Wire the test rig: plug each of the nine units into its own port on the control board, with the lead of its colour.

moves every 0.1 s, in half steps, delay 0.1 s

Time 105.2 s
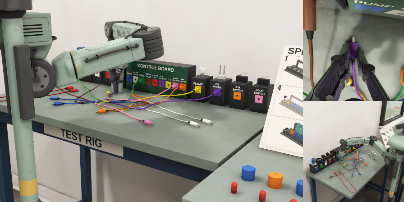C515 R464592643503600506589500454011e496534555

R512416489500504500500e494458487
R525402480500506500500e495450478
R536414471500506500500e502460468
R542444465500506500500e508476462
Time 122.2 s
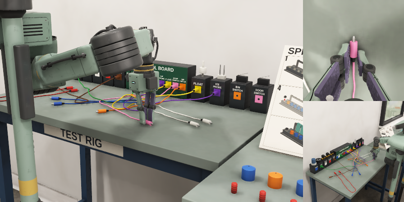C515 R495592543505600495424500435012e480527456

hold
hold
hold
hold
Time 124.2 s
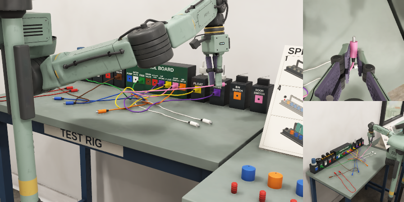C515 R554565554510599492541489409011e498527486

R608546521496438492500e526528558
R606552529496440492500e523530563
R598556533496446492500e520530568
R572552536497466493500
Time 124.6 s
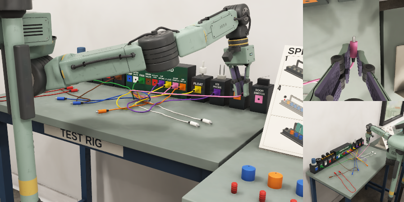C515 R577575560516599495575485436011e504533499

R543540533
R520522520
hold
hold
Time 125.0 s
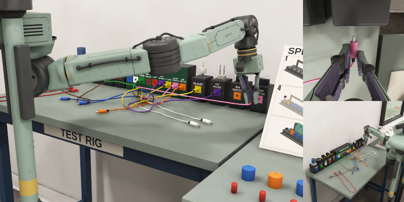C515 R585582566518598496581483444011e506538510

hold
R507502507
R513502513
R513502516
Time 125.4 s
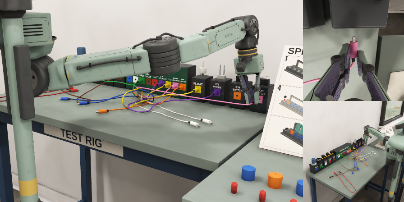C515 R585582566518598496581483444011e506538511

R510502514
R510500514
R512500515
R511500519
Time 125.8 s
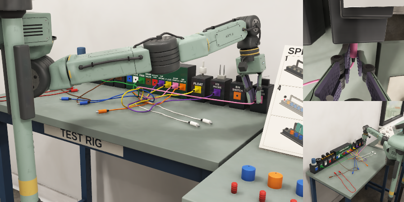C515 R588582569518598496581483444011e506538517

R515502524
R511502519
R508502513
R508502513502498497500
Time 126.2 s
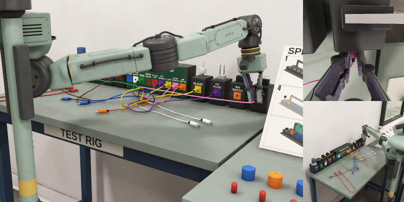C515 R589582571517598495581483444011e506538524

hold
hold
R506502506
R503502502
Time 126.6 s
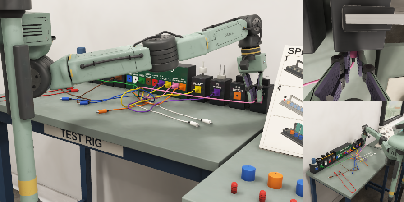C515 R589582571517598494581483445011e506538524

R502502501
R500502500
hold
hold
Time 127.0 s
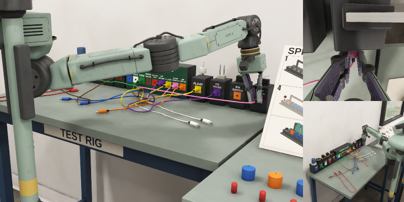C515 R589582571518598496581482445011e506538521

R500502500500500500511
hold
hold
hold
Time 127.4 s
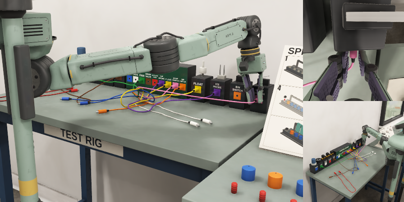C515 R589582571518598496581482444022e506538521

hold
hold
R498478496
R494456491502504501500
R480440482502520501500e493464486
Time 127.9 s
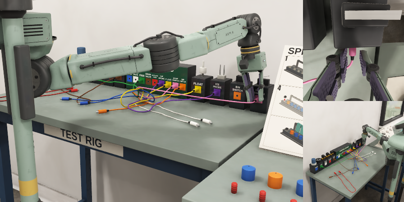C515 R589579570518598496581483444022e506537521

R467438474502540504500e490460475
R449456464504562505500
R435480460507576504500
R431498459507580504500
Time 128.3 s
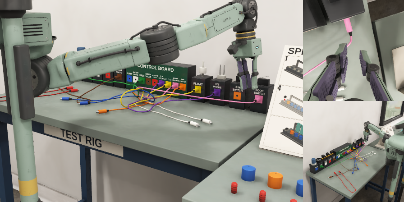C515 R580568564514599493556486418022e504530514

R432506462508578505500e491502427
R430510464507578504500e485498428
R433510463508576503500e478484428
R430514464509580501500e473484425
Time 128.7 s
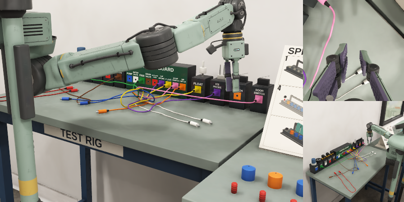C515 R565569555508599492501492400022e502530497

R429518463509582501500e472494426
R435526464508580498500e473502432
R440532468508576498500e472506436
R458536477506556499500
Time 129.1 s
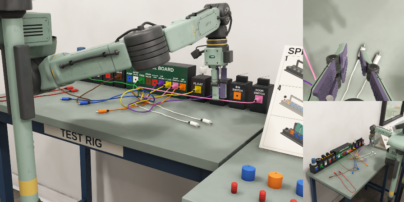C515 R552573548506600494450497414022e496528480

R477536487502532501500
R491524496502514501500
R497508498502504501500
R500498500
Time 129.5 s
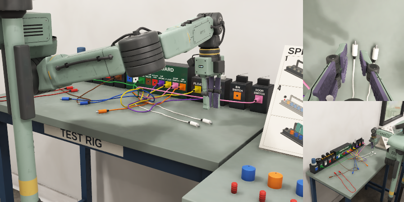C515 R546580544505600495427500432022e493531473

hold
hold
hold
R493512507500502500500
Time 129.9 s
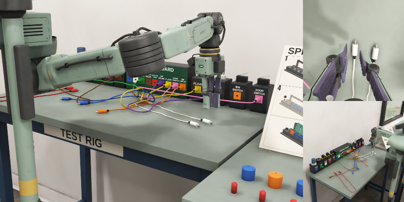C515 R546579545505600495427500432022e493531473

R485524512500504500500
R483540515500506500500
R484552513500506500500e504516501
R489550509
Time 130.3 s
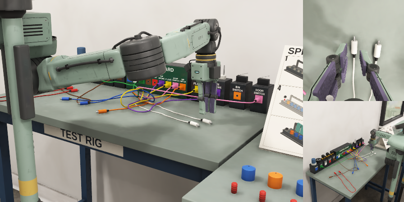C515 R543586547505600495425500434022e494533473

R496534502
R501518498
hold
hold
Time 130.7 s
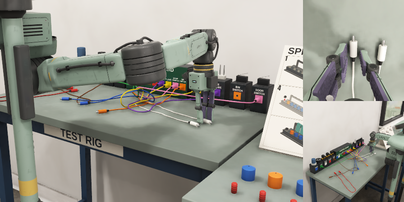C515 R542592548505600495424500435022e494536472

R500502500
R500502500500502500478
hold
hold
hold
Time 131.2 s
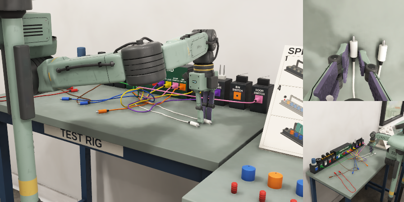C515 R542592548505600495424500435014e494536472

hold
hold
hold
hold
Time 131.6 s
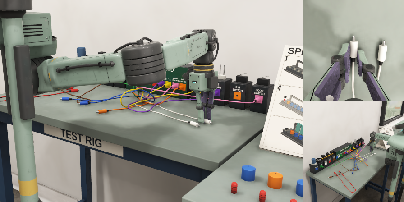C515 R542592548504600495424500435011e494536472

hold
hold
R500478500
R499452502500496500500
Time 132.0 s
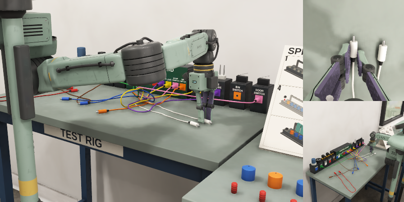C515 R542592548504600495424500435011e494536472

R490424512500480500500
R478410526500462500500e498456518
R460420550498454499500e505458532
R443438572498452499500e511470541
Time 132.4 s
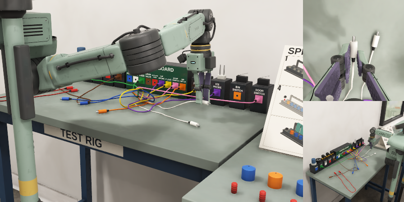C515 R538575552506600496438501422011e494530474

R434454586499448502500e516478549
R434466586501450503500e518484553
R432472585502454501500e519488555
R431476586500454500500e518490560
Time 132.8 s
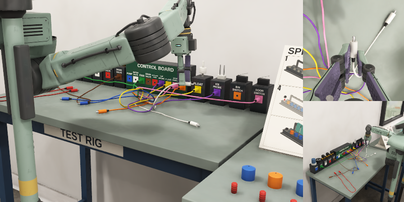C515 R524565570507600498471500404011e497524484

R429482590500452500500e517490569
R428488591502452501500e517494573
R425496596502450501500e517500580
R426504595500448500500e513504585
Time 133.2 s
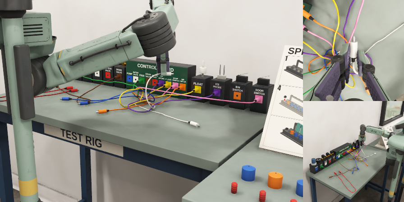C515 R507562590507600500508500400011e500522499

R428514591500450500500e510508583
R427520593502450501500e508512586
R432526585502454501500e504516582
R437530578502456501500e499518578
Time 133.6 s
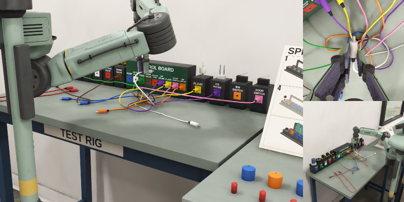C515 R491565610506600503545500411011e502523519

R437534581502454501500e495520580
R437536585502454501500e491522587
R443544590501454498500e486528591
R462548587503460499500e483530580
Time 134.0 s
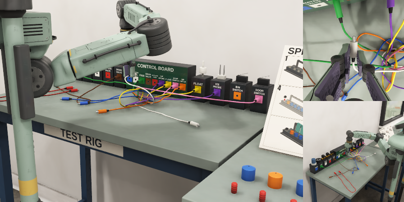C515 R476573628504600504573500432011e501527538

R487544568502478501500
R509534542
R511518519503500499500
hold
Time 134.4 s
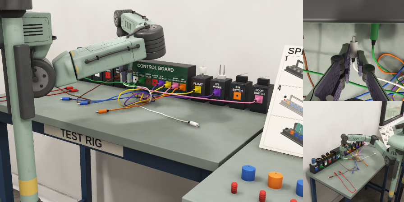C515 R474581640504600505582500443011e497533552

hold
hold
hold
hold
R506500509
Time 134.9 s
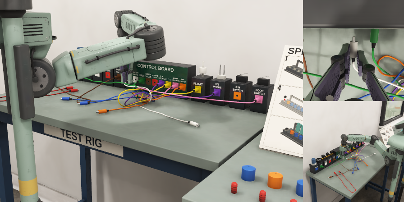C515 R474582641504600506582500443011e497534552

R512498515
R512500515
R510500514
R510500514
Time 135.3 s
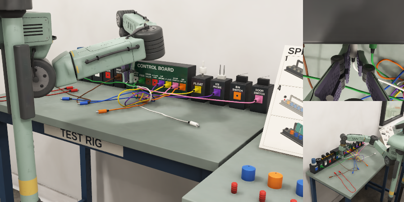C515 R476582644504600506582500443011e497534554

R511500517
R512500518
R516500520
R514502519
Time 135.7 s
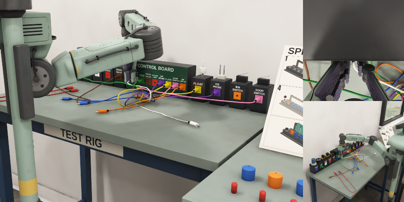C515 R478581646503600505583500443011e495534556

hold
hold
R506502506
R503502502
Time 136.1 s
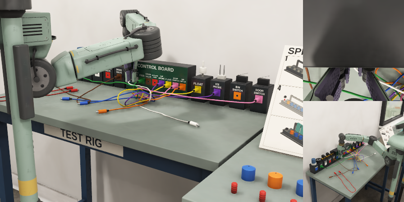C515 R478581647503600504583500444011e495535557

R502500501e502494494
R500500500e501494496
Re501496496
R500500500
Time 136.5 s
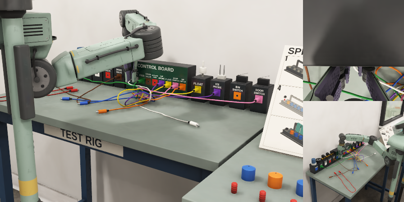C515 R478582647504600505583500444011e495534556

hold
hold
R501500498500500500511
hold
hold
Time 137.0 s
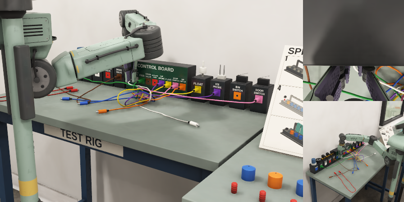C515 R478582647504600506583500444011e495534556

hold
hold
hold
R495478497
R492456490500496500500
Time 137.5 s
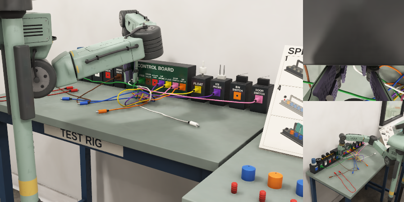C515 R478582647504600506582500443022e496534556

R483442479500478500500
R473438468500458500500e503472478
R462452456500436500500e509482468
R453474445500420500500e516502465
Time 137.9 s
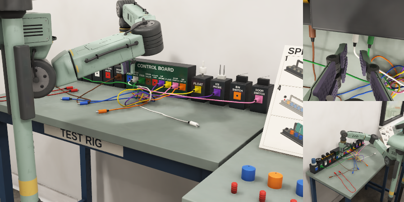C515 R475570642503600507591500458022e496529553

R450494441499416502500e519516464
R449506443497416501500e517522471
R448508441498416499500e512504467
R446508440499414502500e510498466
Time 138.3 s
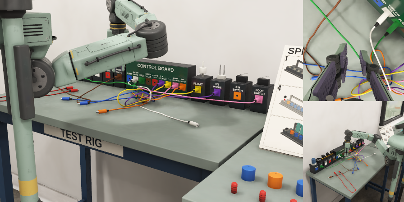C515 R464567630499600507598499518022e499531545

R447508439499414502500e510508473
R449510440499416502500e507498471
R449512443497418501500e505498477
R451510444497422501500e507516490
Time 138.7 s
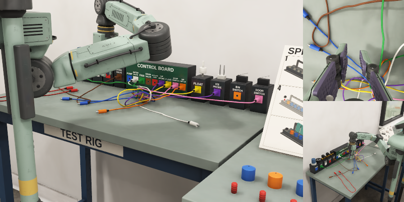C515 R454569618496600506573499569022e502530538

R449512443499418502500e504506486
R449516443499416502500e503500488
R453520445499418502500e504520501
R458528451499424502500e506538509
